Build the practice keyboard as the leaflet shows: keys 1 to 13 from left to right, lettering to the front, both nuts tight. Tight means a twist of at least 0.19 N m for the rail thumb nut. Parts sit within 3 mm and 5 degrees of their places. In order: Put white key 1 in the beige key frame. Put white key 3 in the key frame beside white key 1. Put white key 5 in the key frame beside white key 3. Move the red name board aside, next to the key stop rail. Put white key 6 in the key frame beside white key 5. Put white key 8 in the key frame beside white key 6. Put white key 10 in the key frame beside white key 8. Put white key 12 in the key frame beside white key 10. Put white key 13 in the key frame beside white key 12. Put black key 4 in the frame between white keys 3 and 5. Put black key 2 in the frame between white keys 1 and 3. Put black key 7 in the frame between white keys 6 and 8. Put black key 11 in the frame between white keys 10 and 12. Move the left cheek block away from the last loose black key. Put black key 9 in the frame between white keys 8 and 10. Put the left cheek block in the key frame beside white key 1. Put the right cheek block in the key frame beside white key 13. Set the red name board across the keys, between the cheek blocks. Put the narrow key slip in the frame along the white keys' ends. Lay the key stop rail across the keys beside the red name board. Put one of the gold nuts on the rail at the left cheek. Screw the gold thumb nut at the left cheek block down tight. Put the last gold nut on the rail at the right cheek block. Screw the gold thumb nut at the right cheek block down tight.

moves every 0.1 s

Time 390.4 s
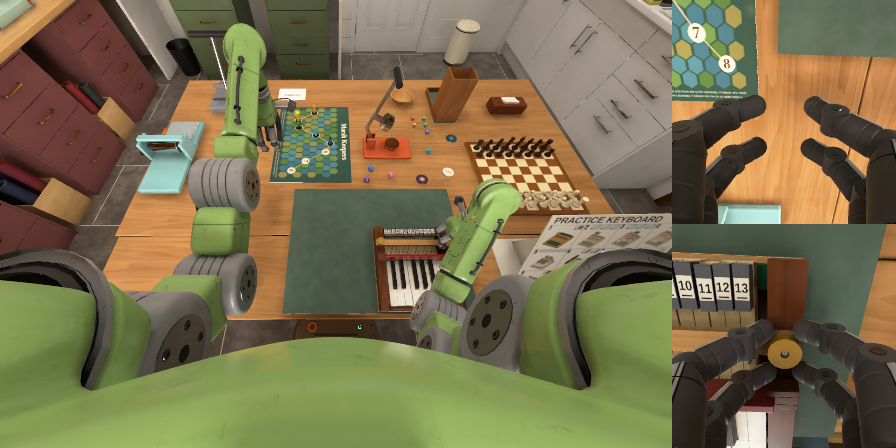C563 R589671319500600499600500509013t519485646i518515646m482514647r482486646e554634256 L448627383500600500500500400027t518522647i518479647m482479647r482522647e447582307 E500563

R500500499500458500500
R499499499501447500500
R499499499501445500500
R500499499500445500500
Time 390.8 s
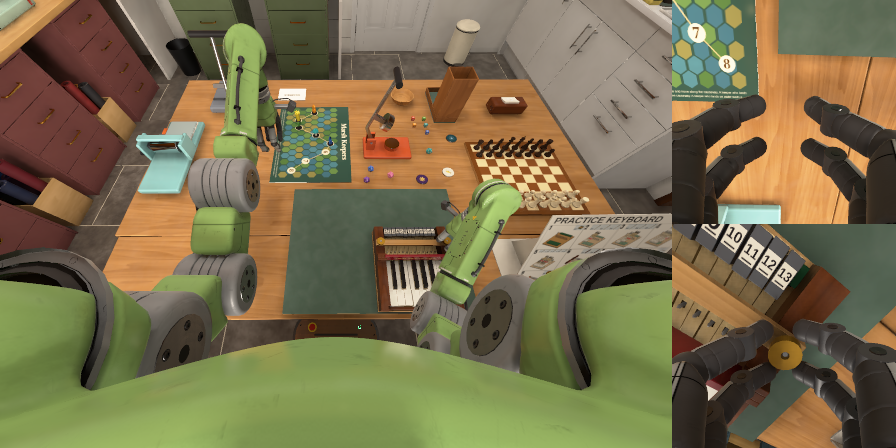C563 R589672319500600500572500570013t519485646i518515646m482514647r482486646e553632255 L448627383500600500500500400027t518522647i518479647m482479647r482522647e447581307 E500563

R500499499500445500500
R500499499500445500500
R499500499500445500500
R500499499500444500500
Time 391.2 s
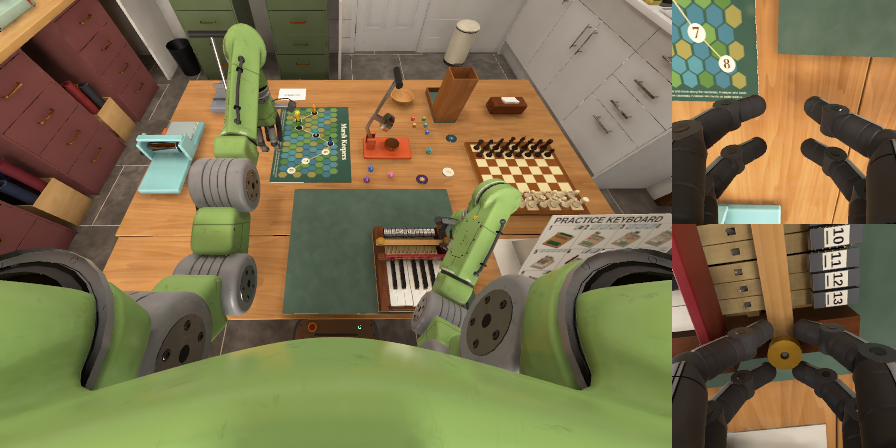C563 R589671319500600500510500600013t519485646i518515646m482514647r482486646e553629254 L448627383500600500500500400027t518522647i518479647m482479647r482522647e447581307 E500563

R500499499500444500500
R500499499500445501500
R499499499500445501500
R500499499500445500500
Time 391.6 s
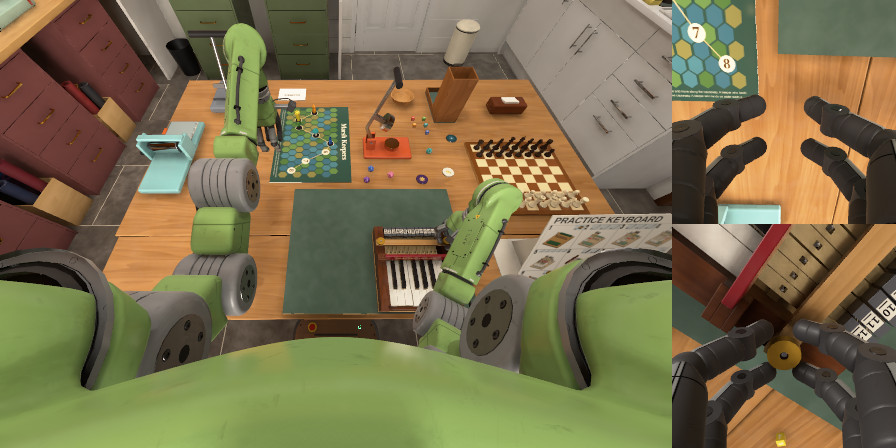C563 R589671319499600499428500569013t519485646i518515646m482514647r482486646e552626254 L448627383500600500500500400027t518522647i518479647m482479647r482522647e448581307 E500563

R500499499500445500500
R499500499500445500500
R499500499501445500500
R499499499501445500500
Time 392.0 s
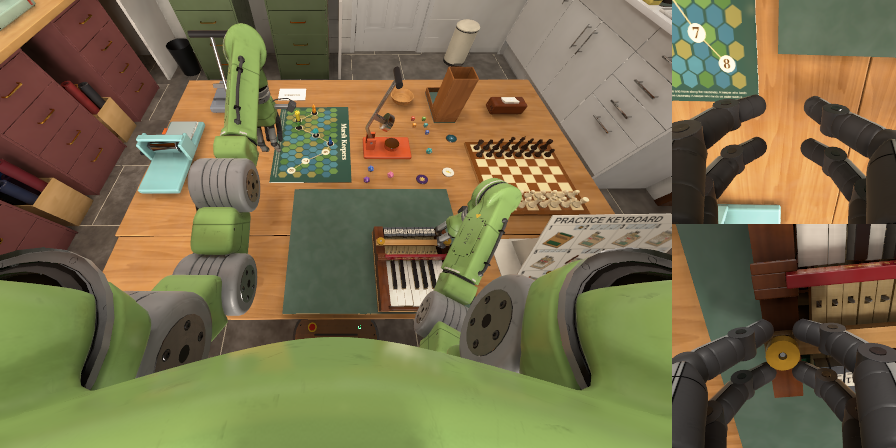C563 R589672319500600499400500496013t519485646i518515646m482514647r482486646e552623253 L448627383500600500500500400027t518522647i518479647m482479647r482522647e447581307 E500563

R500499499500445500500
R500499499500445500500
R500499499500445500500
R500499499500445500500
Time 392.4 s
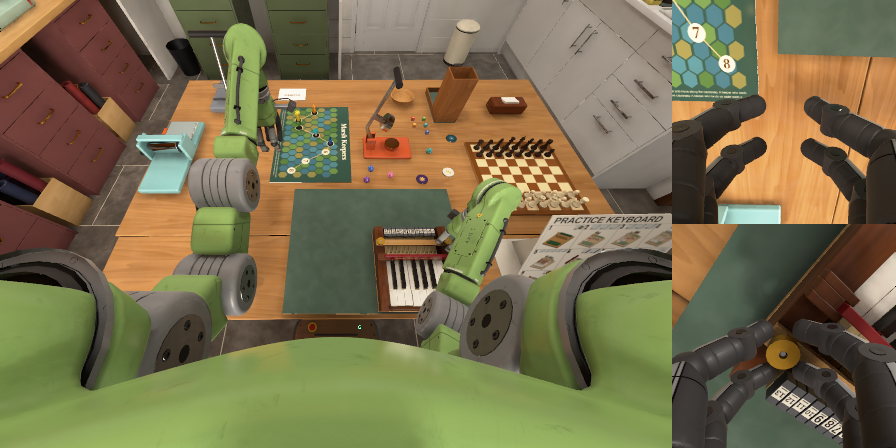C563 R589671319500600499433499426013t519485646i518515646m482514647r482486646e552620253 L448627383500600500500500400027t518522647i518479647m482479647r482522647e447581307 E500563

R500499499500445500500
R499499499501445500500
R499500499501445500500t500502500i500498500m500497499r500502500
R500500499500444500500t500504500i500496500m500494499r500505500
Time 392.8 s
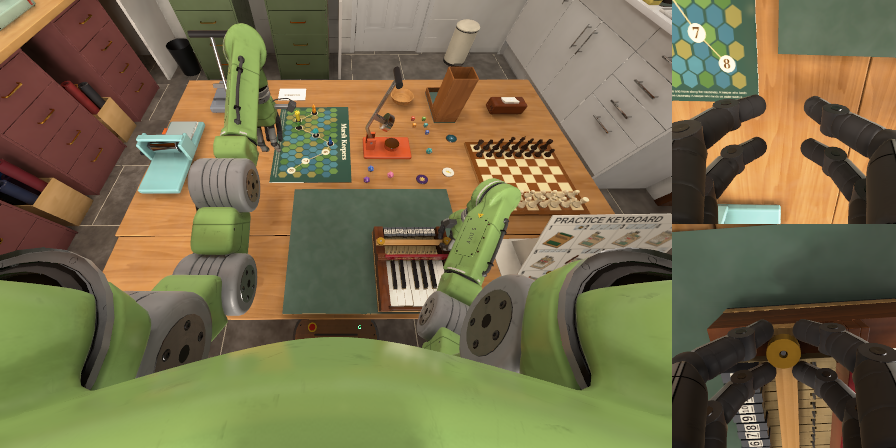C563 R589671319500600500507500400013t519486646i518514646m482514647r482486646e551616252 L448627383500600500500500400027t518522647i518479647m482479647r482522647e447581307 E500563

R500499499500448500500t500504500m500495500
R500499499500467500500t500504500i500496500m500496500r500505500
Rt500504500i500496500m500496500r500505500
R500499499500498500500t500504500i500496500m500495500r500505500
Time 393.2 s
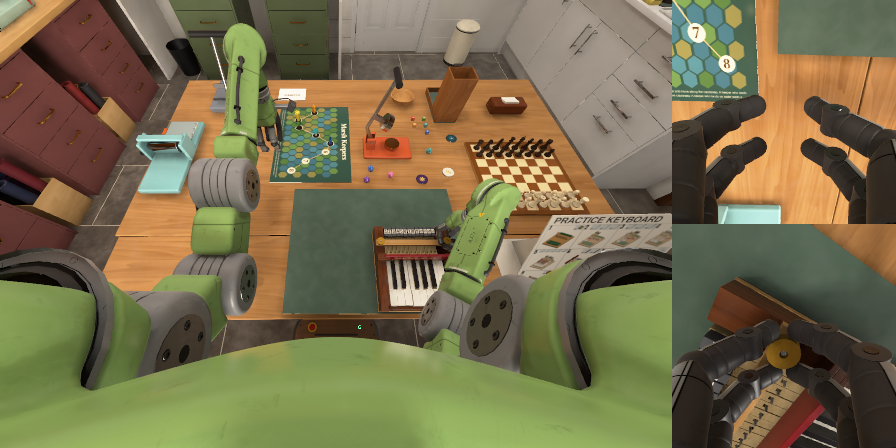C563 R589671319500600499554499416003t519491646i518510646m482508646r482491647e551614252 L448627383500600500500500400027t518522647i518479647m482479647r482522647e448581307 E500563

R500499499t500504500i500496500r500505500
Rt500504500i500496500
Rt500503499i500496499m500495498r500505498
R499500499500504500500t500505498i500493497m500492496r500508496
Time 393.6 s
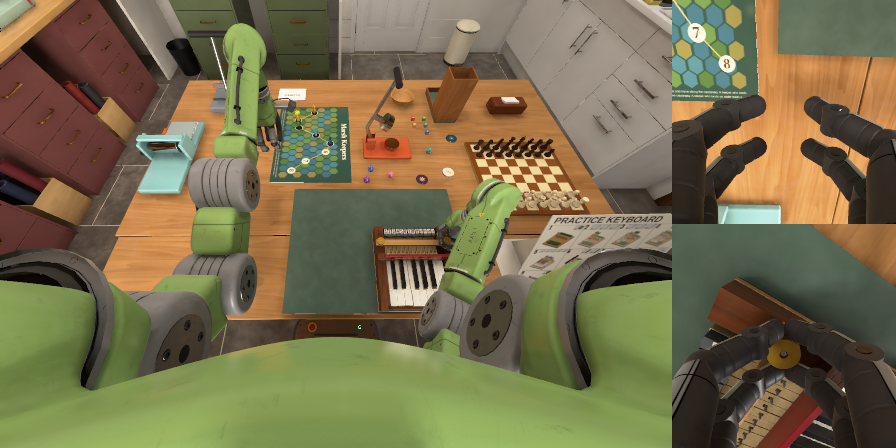C563 R589671319500600499553499415000t519494647i518507647m482506647r482494647e551614252 L448627383500600500500500400027t518522647i518479647m482479647r482522647e448581307 E500563

R499500499500522500500m500491496r500509496
R500499499500543500500m500492497
R500499499501554500500i500493497m500491497
R499499499500555500500t500506498i500492497m500490496r500510496
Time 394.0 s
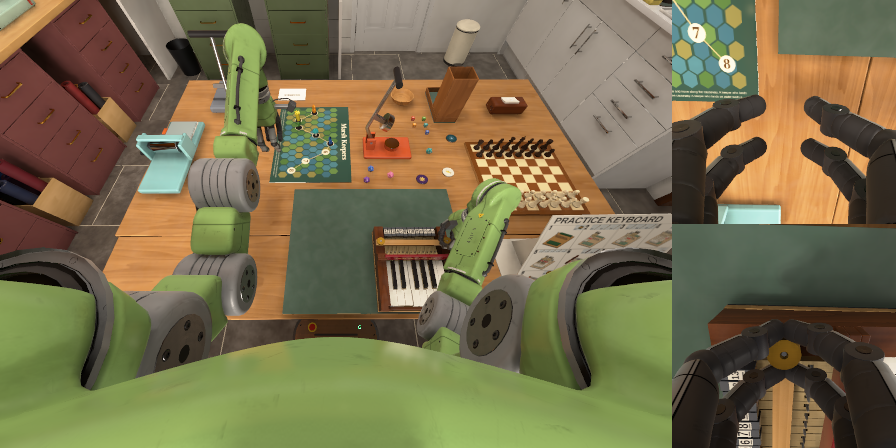C563 R589671319500600500495500400000t519494647i518506646m482506647r482494647e551617252 L448627383500600500500500400027t518522647i518479647m482479647r482522647e447581307 E500563

R499499498500555500500t500507497i500490496m500488495r500511495
R499499499500556499500t500508496i500489495m500487494r500513494
R499500499500556499500i500488494m500486493r500514493
R500499499500556500500t499510496i500487494m500485493r500515493
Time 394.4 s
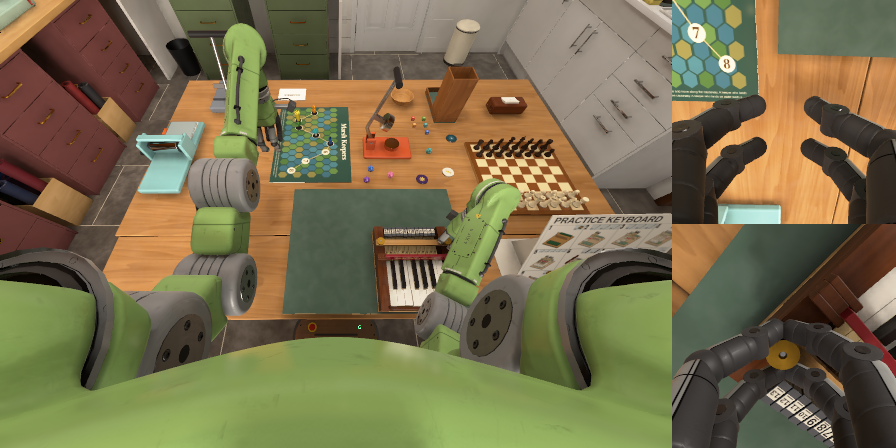C563 R589671319501600499425500434000t519494646i518505646m482506647r482495647e551621252 L448627383500600500500500400027t518522647i518479647m482479647r482522647e447582307 E500563

R500499499500555500500t499509496
R500499499500555500500
R500499499500555500500
R500499499500556500500
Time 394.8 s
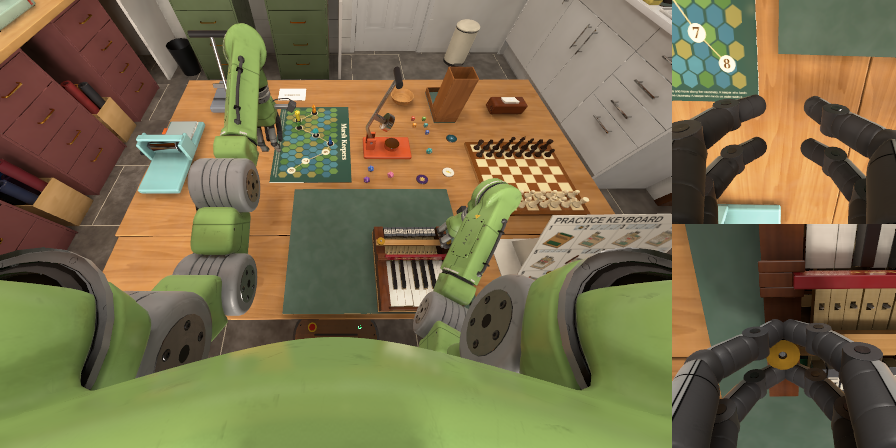C563 R589671319500600499400500508000t519494647i518505646m482506647r482495647e552625253 L448627383500600500500500400027t518522647i518479647m482479647r482522647e448581307 E500563

R500499499500556500500
R500499499500556500500
R500499498500556500500
R500499498500555500500
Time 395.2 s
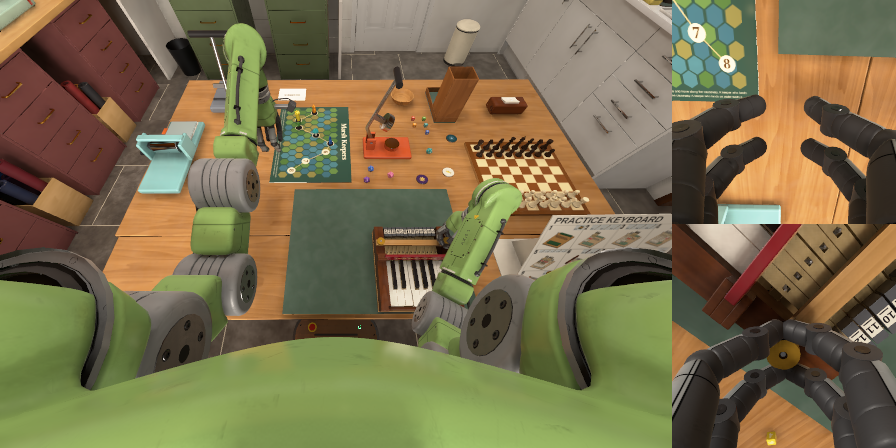C563 R589671319500600500437500578000t519494647i518506646m482506647r482495647e553629254 L448627383500600500500500400027t518522647i518479647m482479647r482522647e447581307 E500563

R500500498500555500500
R500499498500555500500m500484492
R499499498500556500500
R499500499500556500500e501503502
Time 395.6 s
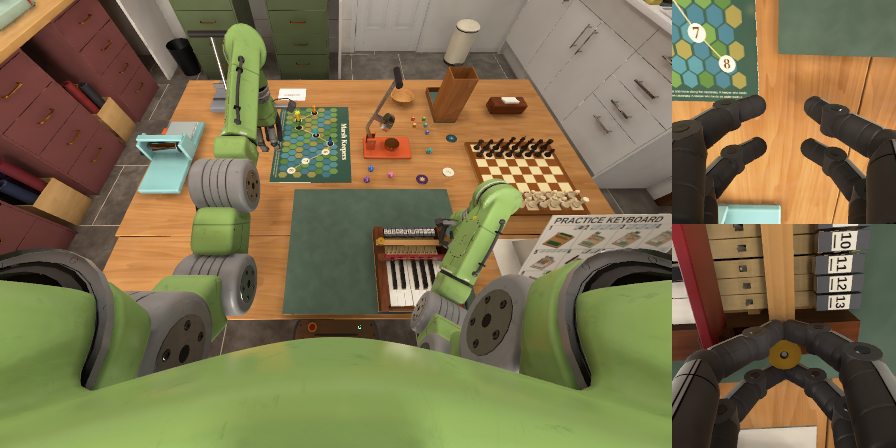C563 R589671319500600500513500599000t519494647i518506646m482506647r482495647e553632255 L448627383500600500500500400027t518522647i518479647m482479647r482522647e447582307 E500563

R499499499500555500500e500499502
R499499498500555500500e500499502
R499499498500556500500e500501502
R499499499500556500500
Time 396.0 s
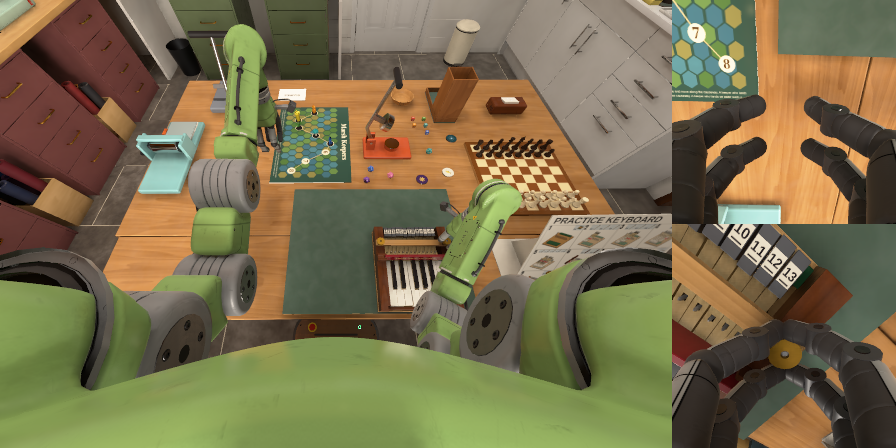C563 R589672319500600500580501560000t519494647i518506646m482506647r482495647e553632255 L448627383500600500500500400027t518522647i518479647m482479647r482522647e447582307 E500563

R499499499500555499500
R500499499500552499500
R500499499500534500500t500505497i500492496m500490495r500509495
Rt500497499i500502499m500500498r500498498
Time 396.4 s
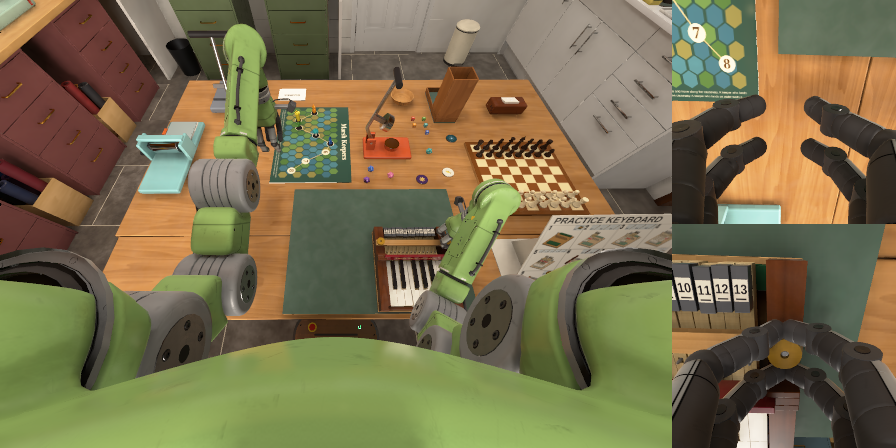C563 R589672319500600500600500504000t519494647i518505646m482506647r482495647e553635256 L448627383500600500500500400027t518522647i518479647m482479647r482522647e447582307 E500563

Rt500492500i500508500m500508499r500491500
Rt500492500i500509501m500508500r500491500
Ri500509502
Ri500505500
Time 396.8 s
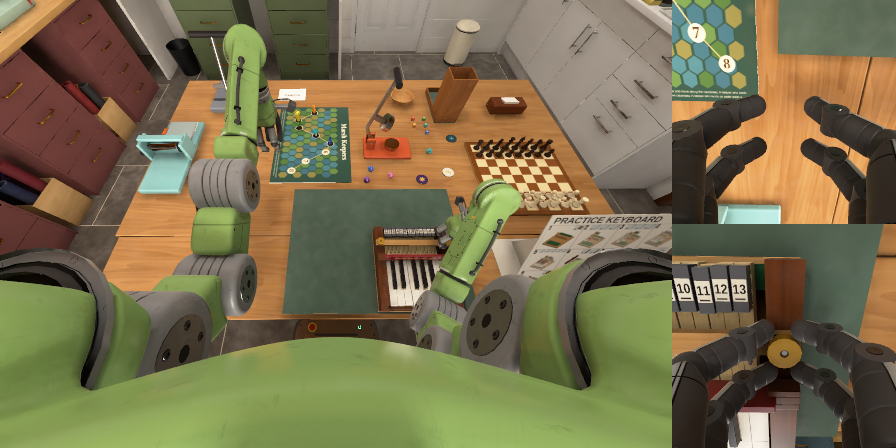C563 R589672319500600500600500504012t519486646i518514647m482513647r482486646e554635256 L448627383500600500500500400027t518522647i518479647m482479647r482522647e447582307 E500563

Ri500502500m500502500r500499500
Rm500501500
Ri500499500
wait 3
R499499499500497500500
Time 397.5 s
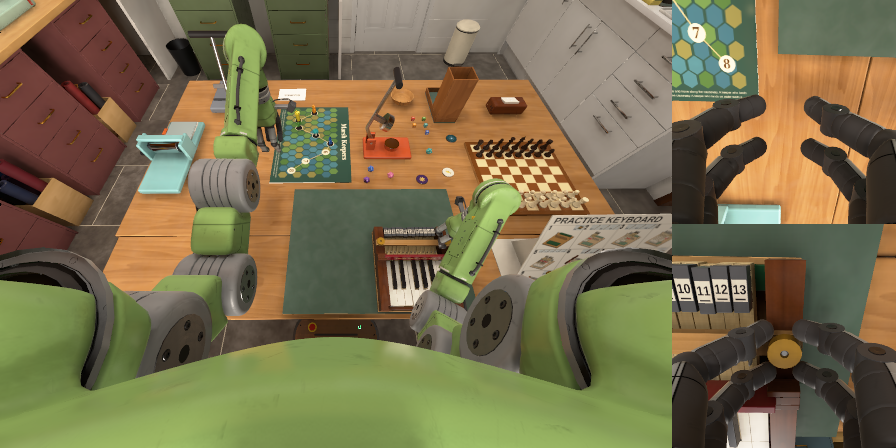C563 R589672319500600500600500504013t519485646i518514646m482514647r482486647e554635256 L448627383500600500500500400027t518522647i518479647m482479647r482522647e447582307 E500563

R499500499500478500500
R500500499500458500500
R500499499500447500500
R500499499500445500500
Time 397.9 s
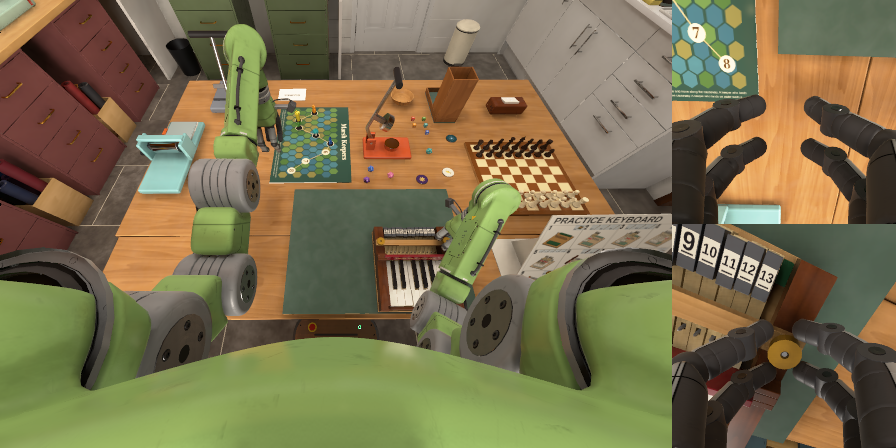C563 R589672319500600499585500552013t519485646i518514646m482514647r482486647e553633255 L448627383500600500500500400027t518522647i518479647m482479647r482522647e447582307 E500563

R500499499500445500500
R500500499500445501500
R499500499500445501500
R500499499500444500500
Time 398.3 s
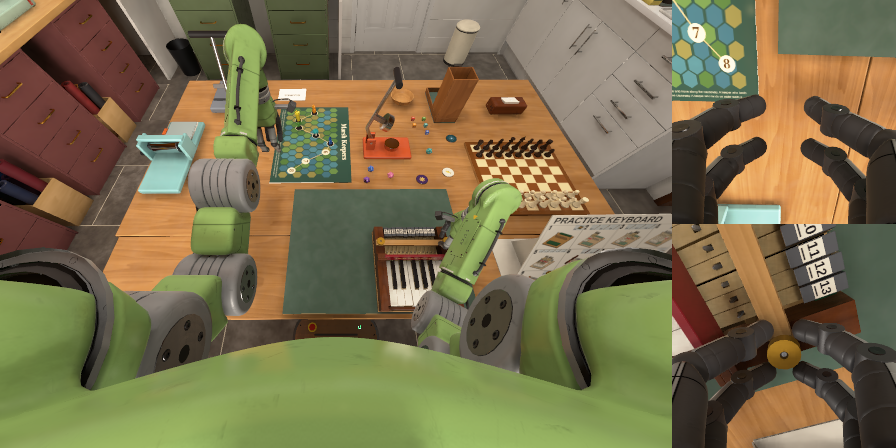C563 R589672319499600499522501598013t519485646i518514646m482514647r482486647e553630255 L448627383500600500500500400027t518522647i518479647m482479647r482522647e447582307 E500563

R500499499500444500500
R499499499500445500500
R499499499500445500500
R500499499500445500500
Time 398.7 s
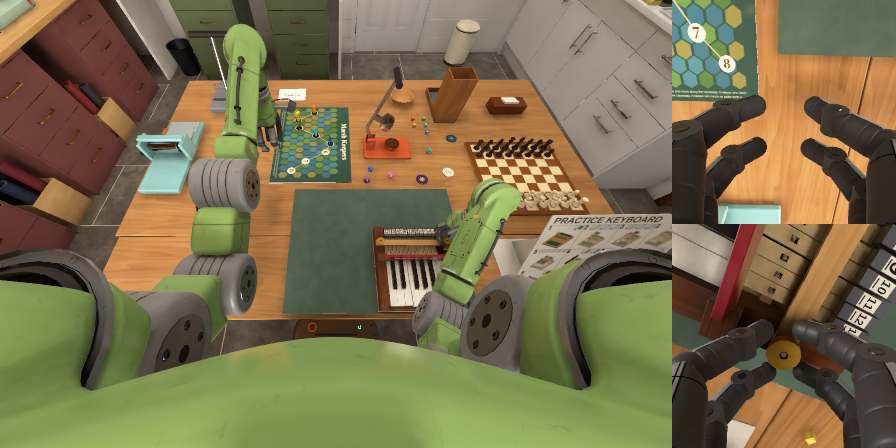C563 R589672319500600499445501584013t519485646i518514646m482514647r482486647e552627254 L448627383500600500500500400027t518522647i518479647m482479647r482522647e447582307 E500563

R500499499500445501500
R499500499500445501500
R500500499500445500500
R500499499500445500500
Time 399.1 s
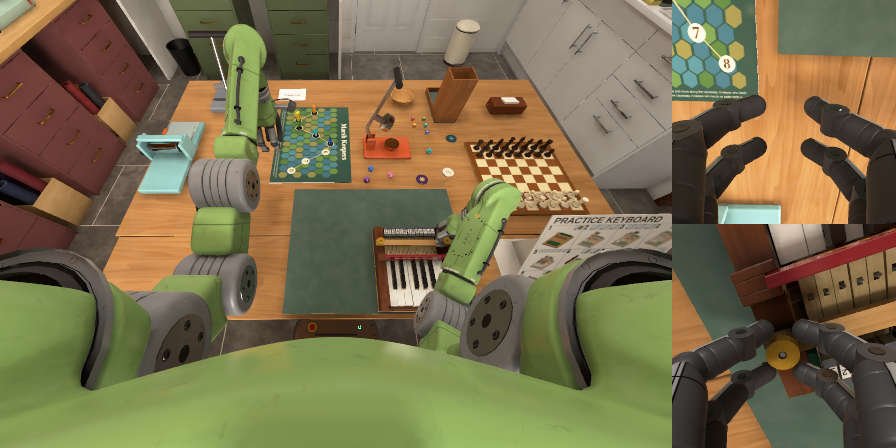C563 R589672319500600499402500519013t519485646i518514646m482514647r482486647e552624253 L448627383500600500500500400027t518522647i518479647m482479647r482522647e447582307 E500563

R499499499501445500500
R499499499501445500500
R500499499500445500500
R500499499500445500500
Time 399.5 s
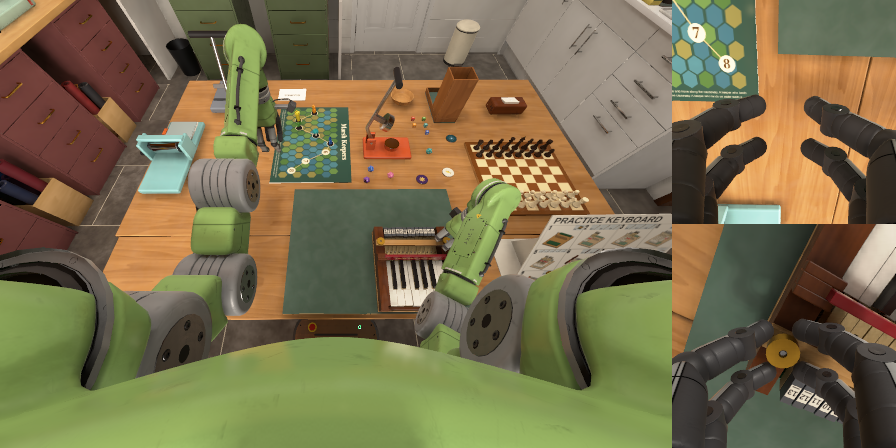C563 R589672319500600499418500442013t519485646i518514646m482514647r482486647e552621253 L448627383500600500500500400027t518522647i518479647m482479647r482522647e448582307 E500563

R500500499500445500500
R500500499500445500500
R500499499500445500500
R499499499500445500500t500502500i500498500m500497500r500503500
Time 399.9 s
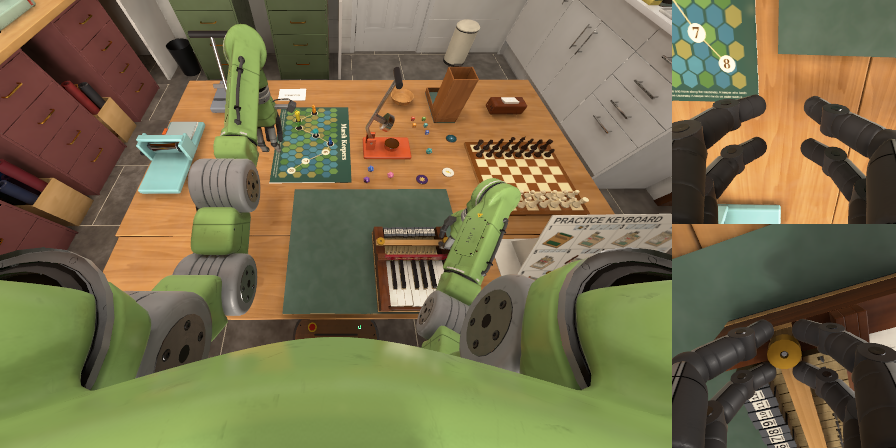C563 R589672319500600499484499401013t519485646i518514646m482514647r482486647e552618252 L448627383500600500500500400027t518522647i518479647m482479647r482522647e447582307 E500563

R499499499500444500500t500505500i500495500m500495500r500505500
R499499499500448501500
R500499499500467501500t500505500i500495500m500495500r500505500
R500499498501488500500t500505500i500495500m500495500r500505500
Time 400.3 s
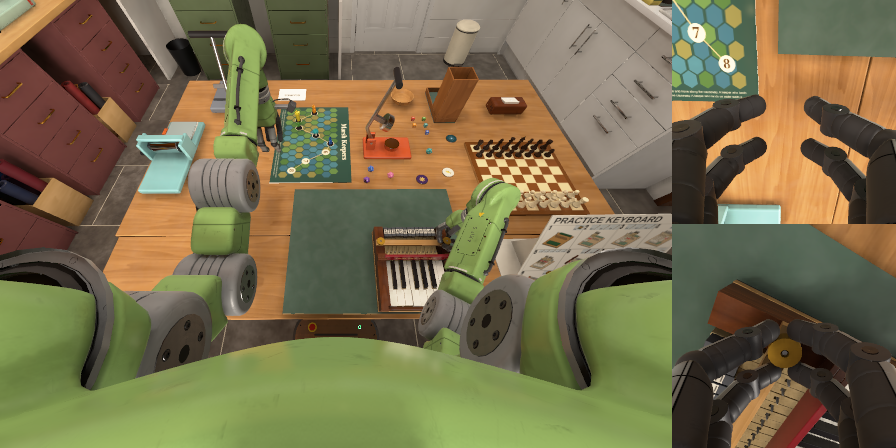C563 R589672319500600499550499413003t519490646i518510647m482510647r482490647e552615252 L448627383500600500500500400027t518522647i518479647m482479647r482522647e448582307 E500563

Ri500495500m500495500r500505500
R500500499500500500500t500501500i500499500m500499500r500501500
Rt500504498i500493497m500493497r500507497
Rt500505498i500493497
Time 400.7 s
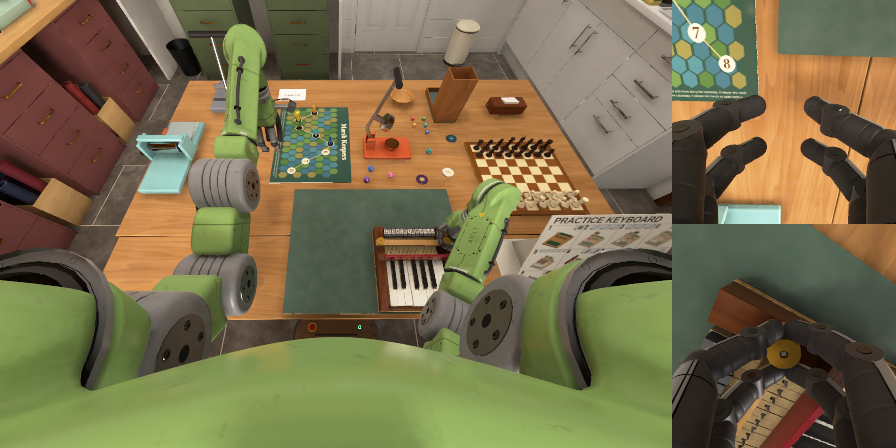C563 R590672319500600499552500414000t519493647i518507647m482507647r482493647e551615252 L448627383500600500500500400027t518522647i518479647m482479647r482522647e447582307 E500563

Rm500493497r500507497
hold
R499499499500512500500
R499499499500532500500t500505498i500492497m500492497r500508497
R500499499500548500500t500504498i500494497m500493497r500506497
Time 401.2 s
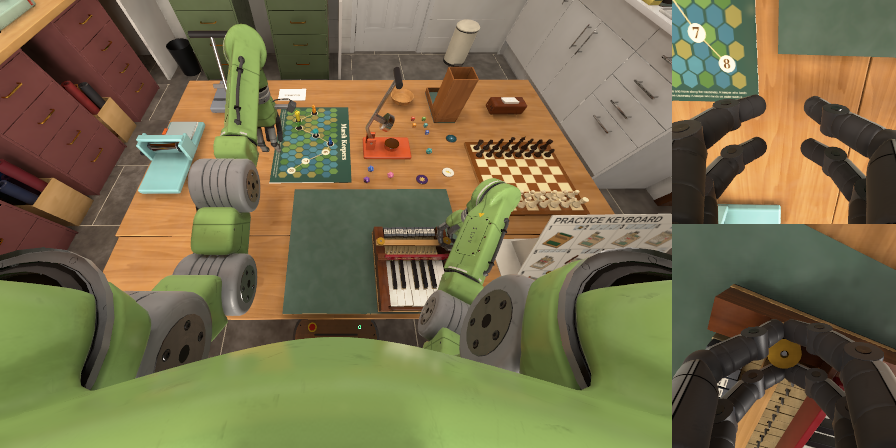C563 R589672319500600499533499406000t519494646i518506646m482506646r482494646e551616252 L448627383500600500500500400027t518522647i518479647m482479647r482522647e447582307 E500563

R500500498500553499500t500505498i500493497m500492497r500508497
R499499498500554499500t500506497i500491496m500491496r500509496
R499499499500554500500t500507497i500490496m500489496r500510496
R499500499500554500500t500508497i500489495m500488495r500511495
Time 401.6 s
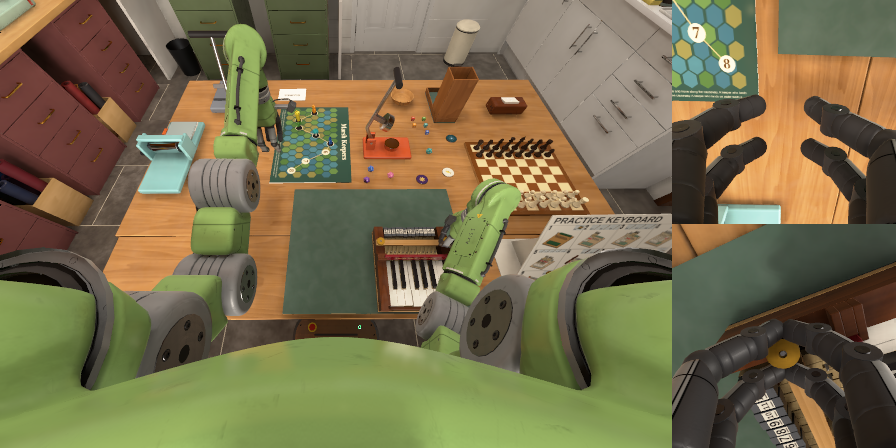C563 R589672319500600499467500406000t519494646i518506646m482506647r482494646e552620252 L448627383500600500500500400027t518522647i518479647m482479647r482522647e447582307 E500563

R500499499500554500500t499509496i500488494m500487494r500513494
R500499499500553499500i500487494m500486493
R500499499500553499500
R500499499500554500500
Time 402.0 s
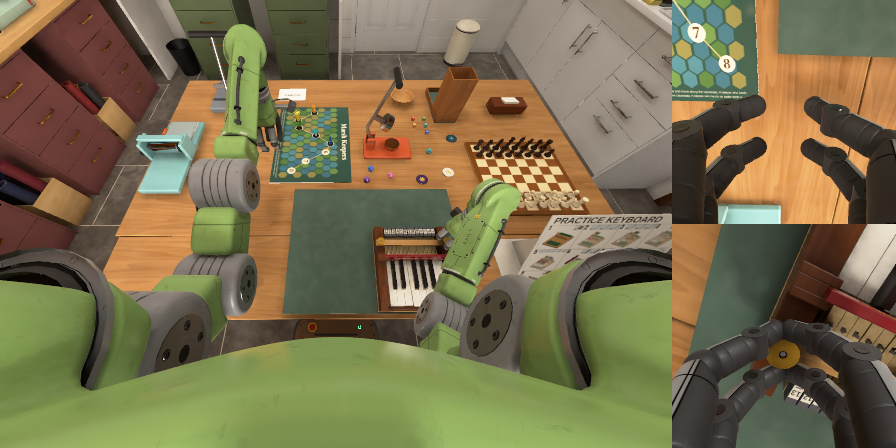C563 R589672319501600499406500465000t518494647i518505646m482506647r482495646e552623253 L448627383500600500500500400027t518522647i518479647m482479647r482522647e448582307 E500563

R500499499500554500500
R500499499500554500500
R500499499500554500500
R500499499500554500500
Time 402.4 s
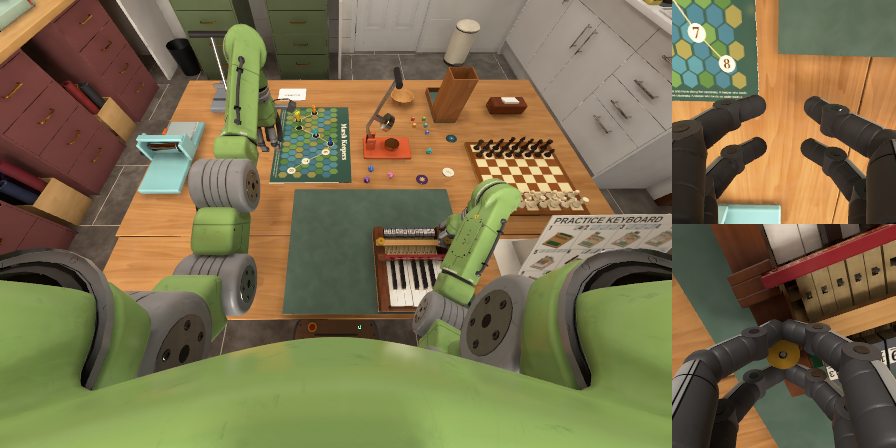C563 R589672319500600499409500541000t518494647i518505646m482506647r482495646e552627254 L448627383500600500500500400027t518522647i518479647m482479647r482522647e447582307 E500563

R500499499500553500500
R500499499500553500500
R500499499500554500500
R500499498500554499500
